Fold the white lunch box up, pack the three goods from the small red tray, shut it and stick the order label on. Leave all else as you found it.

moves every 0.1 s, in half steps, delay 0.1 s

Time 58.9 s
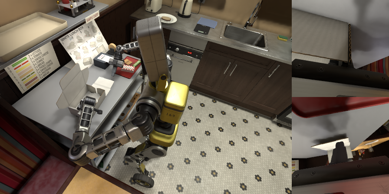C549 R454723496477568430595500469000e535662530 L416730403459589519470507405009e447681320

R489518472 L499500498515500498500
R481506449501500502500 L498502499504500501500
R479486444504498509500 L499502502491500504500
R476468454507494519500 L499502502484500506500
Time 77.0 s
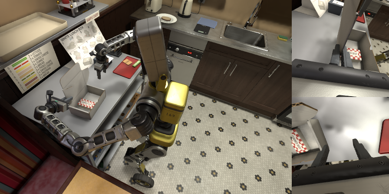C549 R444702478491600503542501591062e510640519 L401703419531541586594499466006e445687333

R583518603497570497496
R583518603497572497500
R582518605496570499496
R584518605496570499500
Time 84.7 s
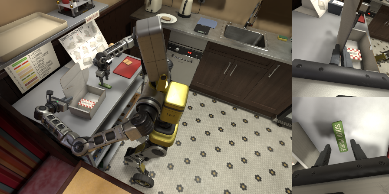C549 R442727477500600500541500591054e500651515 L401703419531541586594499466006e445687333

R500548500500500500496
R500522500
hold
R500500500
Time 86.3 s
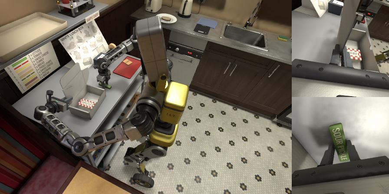C549 R442733477500600500541500591030e499653514 L401703419531541586594499466006e445687333

R500500500500500500496
hold
hold
R500500500500500500506
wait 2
R500456500
R499410498
R493384490500490500500
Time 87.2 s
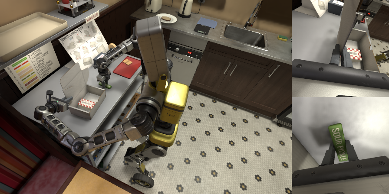C549 R442727477500600500541500591029e500649515 L401703419531541586594499466006e445687333

R488386478500482500500
R476410452500484500500e476456468
R469442427501488498500e453466447
R459474403e437482430
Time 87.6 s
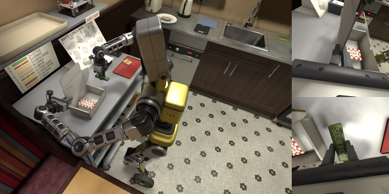C549 R438706469500600500532500595029e496640508 L401703419531541586594500466006e445687333

R455494389
R455508389
R460522401
R468554437
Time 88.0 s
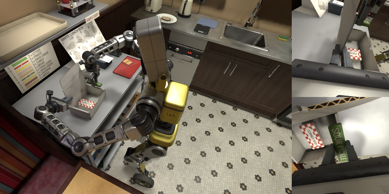C549 R429705446501600500530499595029e482642491 L401703419531541586594499467006e445687333

R480586476
R491602504
R499600512499500502500
R504576509e496532501
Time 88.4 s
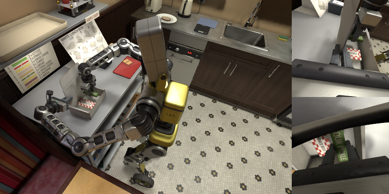C549 R425720441501600500530500595029e478650487 L401703419531541586594499466006e445687333

R503550505499500502513
R500524500
hold
hold
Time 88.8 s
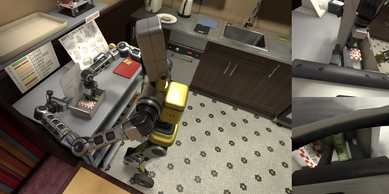C549 R426732442500600500530500595042e478655487 L401703419531541586594499466006e445687333

R502500501
hold
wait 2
R500450500
R500398500
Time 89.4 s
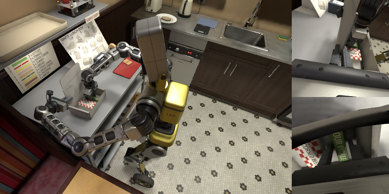C549 R426729442500600500530500595042e478653488 L401703419531541586594499466006e445687333

R502374501
R507384506
R519412537502500507500
R533444572506500514500e557454568
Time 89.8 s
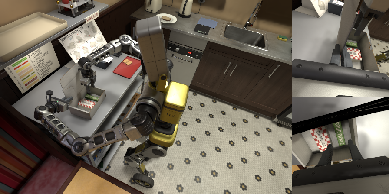C549 R427705445497600501530500595042e483641492 L401703419531541586594499466006e445687333

R547470603506500514500e575468588
R552488617504500509538e584490593
R553504621501502502500e585508587
R553514621499506498500e583516574
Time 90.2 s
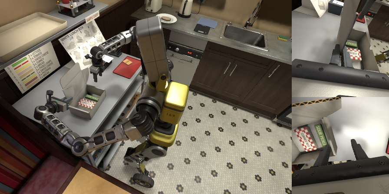C549 R438701469489599503531500595080e500638511 L401703419531541586594499466006e445687333

R555518622499510496500
R556520622502516501500
R557520620503518503500
R558520618501516502500
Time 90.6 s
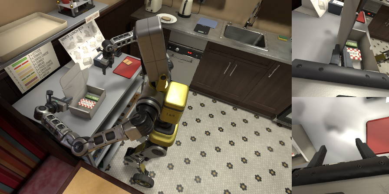C549 R450705495489599505540500592080e521643525 L401703419531541586594499466006e445687333

R557520620502516501500
R557520620504518501500e585528522
R557520620503518503500e581526515
R555520620503516503500e576528509
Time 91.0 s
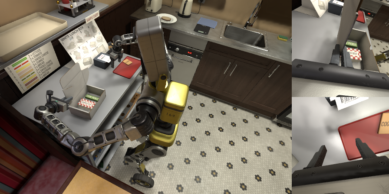C549 R463709521488599507551500586080e540650530 L401703419531541586594499466006e445687333

R557522620503516503500e565528504
R557520620503518503500
R558520618501518502500
R553520611501516502500
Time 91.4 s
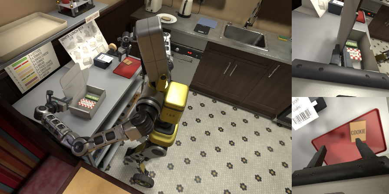C549 R475714547487599510562500579080e553656530 L401703419531541586594499466006e445687333

R532512570
R510502524502504501500
hold
hold
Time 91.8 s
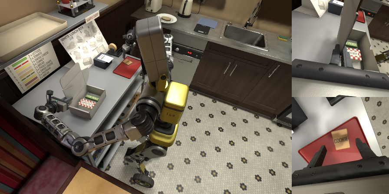C549 R479715556487599511565500576080e556657530 L401703419531541586594499466006e445687333

R503542497
R505580495
R505582497
R501556498500500500496
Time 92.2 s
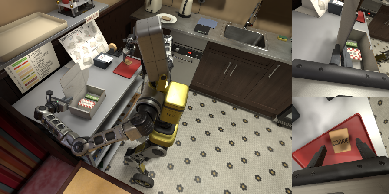C549 R480728556487599511565500576080e555659530 L401703419531541586594499466006e445687333

R500530500
R500510500500500500496
hold
R501498498500500500496
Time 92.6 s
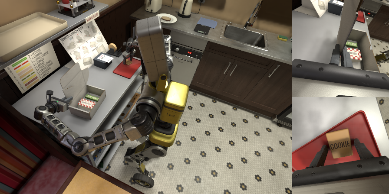C549 R480732555487599511565500576072e554659530 L401703419531541586594499466006e445687333

hold
R500500500500500500496
hold
R500500500500500500496
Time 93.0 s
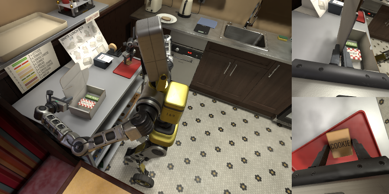C549 R480732555487599511565500576064e554659530 L401703419531541586594499466006e445687333

hold
R500500500500500500496
hold
R500500500500500500496
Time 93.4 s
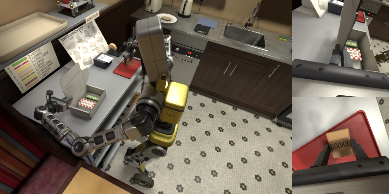C549 R480732555487599511565500576057e554659530 L401703419531541586594499466006e445687333

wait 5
R502500501
hold
hold
hold
R500454500
R496414493500498500500
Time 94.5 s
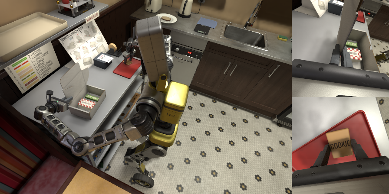C549 R480728556487599511565500576057e555659530 L401703419531541586594499466006e445687333

R476422452500492500500
R456456408500486500500e477482500
R441472387500484500500e460476503
R440476383500484500500e449474502
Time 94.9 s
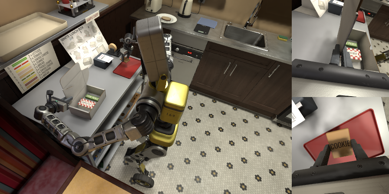C549 R472716539486598511559500581057e551655530 L401703419531541586594499466006e445687333

R442478382498482499500e438472499
R442478382498482499500e429468494
R440476381500482500500
R440476381499482502500
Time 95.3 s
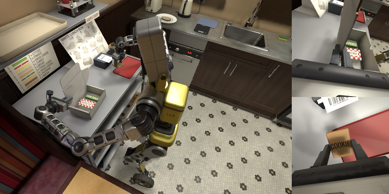C549 R459711514485598509548499588057e536649529 L401703419531541586594499467006e445688333

R442478382498482501500
R442478382498482499500
R442478382500482500500e406468458
R442478382499482502500e407468448
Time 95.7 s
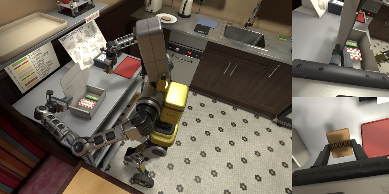C549 R447706488484599507535499593057e516642522 L401703419531541586594499466006e445687333

R444482382499486502500e409474441
R447490379500490500500e409484432
R450498376e412488423
R455502375e418494416
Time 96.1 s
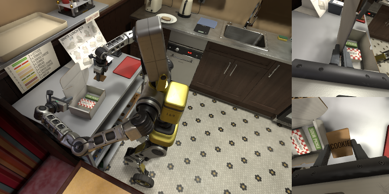C549 R435704462484599506528499596057e496638507 L401703419531541586594499467006e445687333

R457504375e426498410
R456508377e432506404
R456516385e442514404
R460532399e451524409
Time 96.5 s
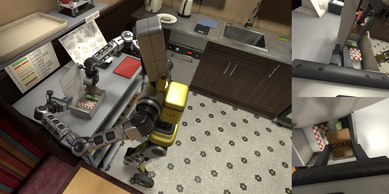C549 R425706436484599506528499596057e480639487 L401703419531541586594499467006e445687333

R469562433
R481586465
R488578490
R496554501499500502513
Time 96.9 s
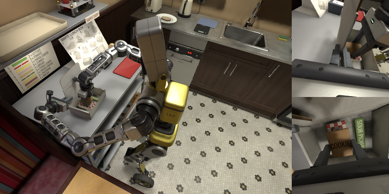C549 R421720425484599505528499596057e475646477 L401703419531541586594499467006e445687333

R499526502
hold
hold
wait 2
R504450499500500500460
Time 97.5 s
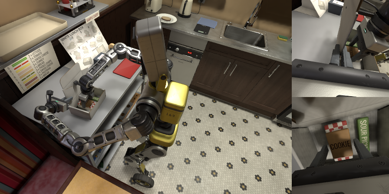C549 R421724426483598505528500596070e474650476 L401703419531541586594499466006e445687333

R509402505
R522392538
R536416579495506496500
R537446602471530483500e557484608
